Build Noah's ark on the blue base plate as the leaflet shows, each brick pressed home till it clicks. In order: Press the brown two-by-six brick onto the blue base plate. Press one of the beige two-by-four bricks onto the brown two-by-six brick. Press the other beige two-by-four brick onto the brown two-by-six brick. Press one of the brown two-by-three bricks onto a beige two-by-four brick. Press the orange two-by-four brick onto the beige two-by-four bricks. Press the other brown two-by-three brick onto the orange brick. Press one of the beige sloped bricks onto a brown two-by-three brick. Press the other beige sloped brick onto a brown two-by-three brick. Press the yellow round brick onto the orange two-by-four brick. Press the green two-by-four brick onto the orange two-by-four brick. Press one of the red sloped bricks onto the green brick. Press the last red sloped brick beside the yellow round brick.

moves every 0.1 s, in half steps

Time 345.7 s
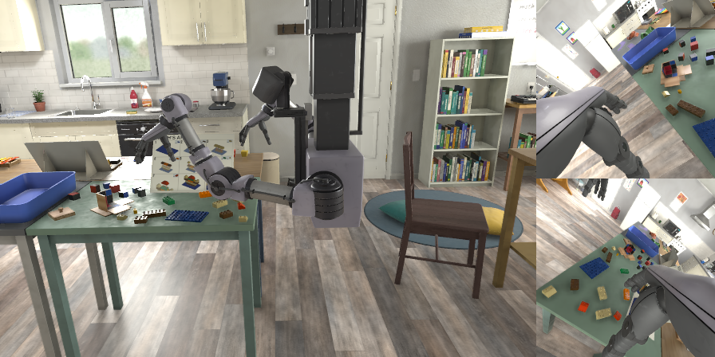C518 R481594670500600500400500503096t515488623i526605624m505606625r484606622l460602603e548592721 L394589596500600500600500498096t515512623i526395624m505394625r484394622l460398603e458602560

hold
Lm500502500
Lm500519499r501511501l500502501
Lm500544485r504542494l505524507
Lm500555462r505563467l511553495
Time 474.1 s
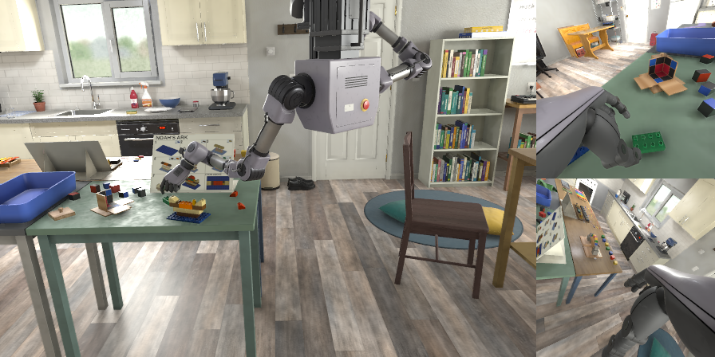C518 R588524739500600500438500578096t515488623i526605624m505606625r484606622l460602603e670521720 L381648674471590533563492577034t515488624i523420626m505457574r489460566l473462559e477610626

L464536543494512497500
L479528527498508500500
L490520512500504500500
L497512504500502500500
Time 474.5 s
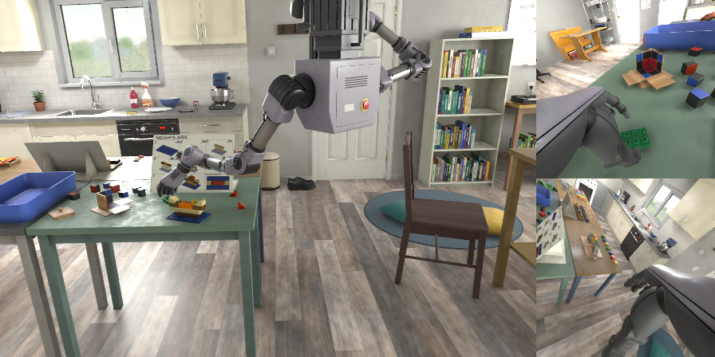C518 R588524739500600500438500578096t515488623i526605624m505606625r484606622l460602603e670521720 L377653679474591533567493574034t515488624i523420626m505457574r489460566l473462559e472606633

hold
L500502500
hold
L500502500t500498500i500502500
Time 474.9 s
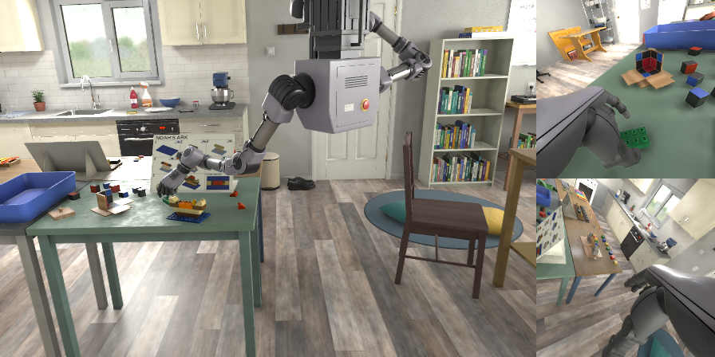C518 R588524739500600500438500578096t515488623i526605624m505606625r484606622l460602603e670521720 L377653679474591533567493573034t515487624i523420626m505457574r489460566l473462559e472605633

L500512500t500495500i500505500
L500526500
L500530500t500496500i500505500
L500528500t500496500i500505500
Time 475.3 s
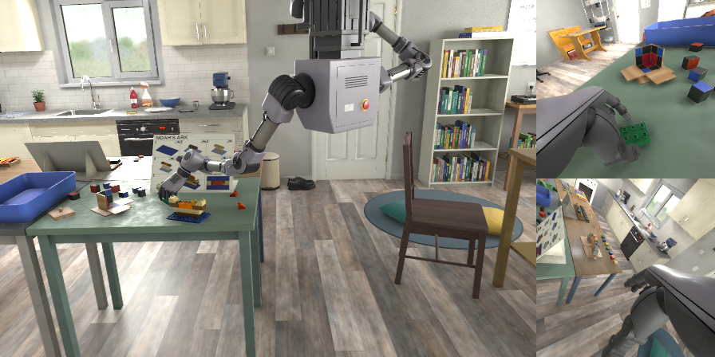C518 R588524739500600500438500578096t515488623i526605624m505606625r484606622l460602603e670521720 L377658679474591533567493574026t515483624i523426626m505457574r489460566l473462559e472605633

L500520500i500505500
L500512500t500496500i500505500
Lt500496500i500505500
Lt500496500i500505500
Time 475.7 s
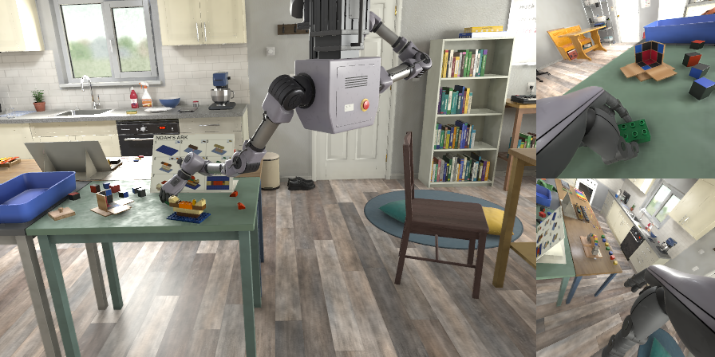C518 R588524739500600500438500578096t515488623i526605624m505606625r484606622l460602603e670521720 L377661679473591533567493574019t515478624i522432626m505457574r489460566l473462559e472605634

Lt500496500i500505500
Lt500496500i500506500
Lt500498500i500503499
Lt501494499i500507498m500500498r500500498l500500499
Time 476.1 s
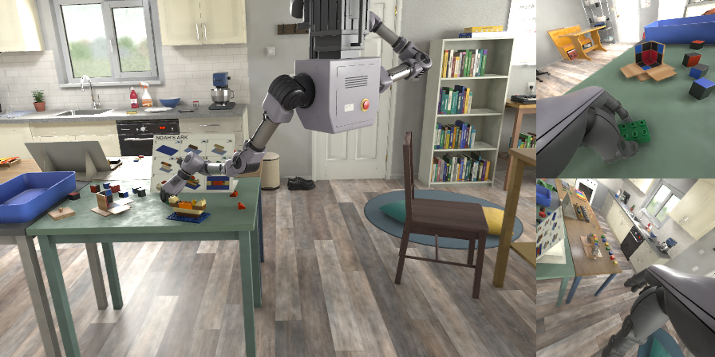C518 R588524739500600500438500578096t515488623i526605624m505606625r484606622l460602603e670521720 L377660679473591533567493574016t515477625i522434626m505457574r489460566l473462559e472605634

Lt501489497i499511496m500500497r500500497l500500497
Lt501488497m500500497
L500498498t501487497i499512496m500500497r500500497
L500488498i499512497m500500497r500500497l500500498
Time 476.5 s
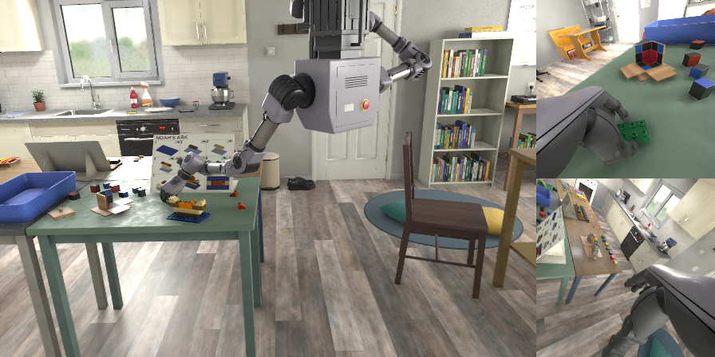C518 R588524739500600500438500578096t515488623i526605624m505606625r484606622l460602603e670521720 L377660679474591533567493574015t514476624i522435625m505457571r489460562l473462556e472605634

L499474496t503488498m500500497l500500498
L494460489500498500500m500500497r500500497l500500498
L488450478498496500500m500500497l500499498
L482446463498494500500m500500497r500499497l500499498
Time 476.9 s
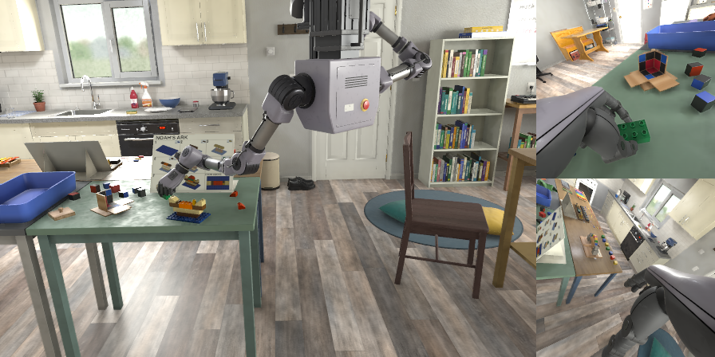C518 R588524739500600500438500578096t515488623i526605624m505606625r484606622l460602603e670521720 L375653676473591532566493575015t514476624i522435626m505457567r489460559l473462554e471606631

L476444451500492500500
L474452447500490498500m500500497r500499498l500499498
L474458449500490498500
L480472460
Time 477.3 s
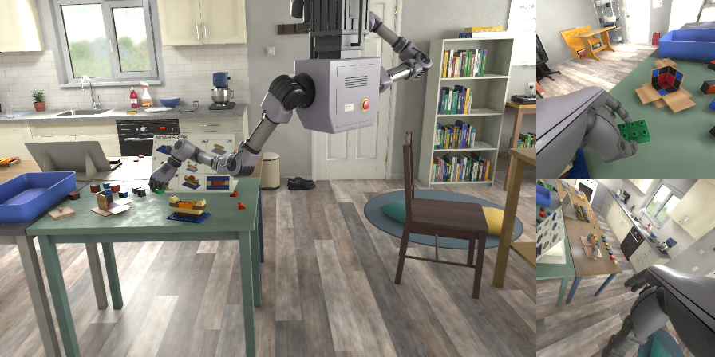C518 R588524739500600500438500578096t515488623i526605624m505606625r484606622l460602603e670521720 L370641665471591531561493579015t514476624i522435626m505457564r488459557l472461551e467605625

L487482471500496500500m500499499r500499499l500499499
L492492485
hold
hold
hold
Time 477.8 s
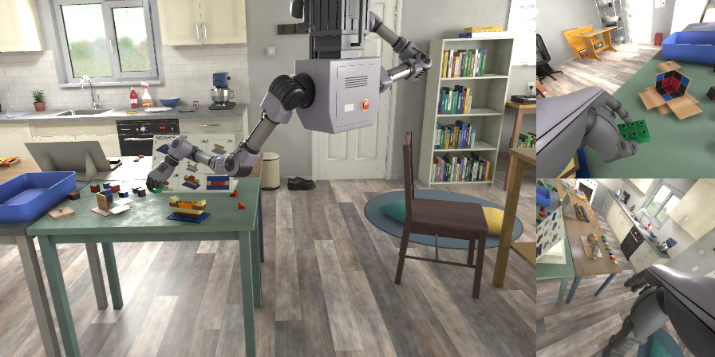C518 R588524739500600500438500578096t515488623i526605624m505606625r484606622l460602603e670521720 L368640662471591530560492580015t514476624i522435626m505456563r488458556l472460551e465605622

hold
B500494502
B501483506
B502471510
B503460513
